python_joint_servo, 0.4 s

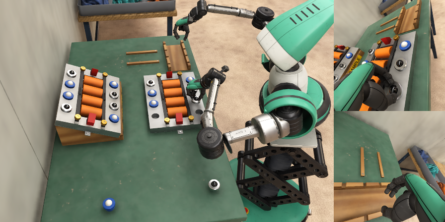R joints 112 76 -91 94 72 -69 36, 582 -441 140, 0 0 -100, 96 -27 0, 27, tips 14 25 124, 24 68 126, 6 67 126, -10 40 65, -21 39 59. L joints 85 29 -77 123 48 -83 61, 431 -52 56, 1 -1 -100, -87 50 -1, 21, tips 15 -30 124, 23 -65 125, 6 -66 125, -10 -40 66, -21 -39 60. Torso joints 189. Base. Camera 319 1083 1061, 16 -70 -70, -98 -22 0
right.servo_j([1.963, 1.333, -1.586, 1.641, 1.262, -1.206, 0.626])
right.gripper.move(0.027)
right.move_thumb(0.014, 0.025, 0.124)
right.move_index(0.024, 0.068, 0.126)
right.move_middle(0.006, 0.067, 0.126)
right.move_ring(-0.010, 0.040, 0.065)
right.move_little(-0.021, 0.039, 0.059)
left.servo_j([1.478, 0.506, -1.346, 2.148, 0.831, -1.442, 1.057])
left.gripper.move(0.021)
left.move_thumb(0.015, -0.030, 0.124)
left.move_index(0.023, -0.065, 0.125)
left.move_middle(0.006, -0.066, 0.125)
left.move_ring(-0.010, -0.040, 0.066)
left.move_little(-0.021, -0.039, 0.060)
torso.move(0.189)
base.move(0.000, 0.000, 0.000)

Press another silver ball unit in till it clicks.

right.servo_j([1.964, 1.325, -1.585, 1.629, 1.265, -1.207, 0.622])
right.move_ring(-0.010, 0.040, 0.066)
left.servo_j([1.474, 0.510, -1.392, 2.135, 0.804, -1.410, 1.067])
left.gripper.move(0.027)
left.move_thumb(0.015, -0.025, 0.125)
left.move_index(0.024, -0.066, 0.126)
left.move_middle(0.006, -0.067, 0.126)
left.move_little(-0.021, -0.039, 0.059)
torso.move(0.187)
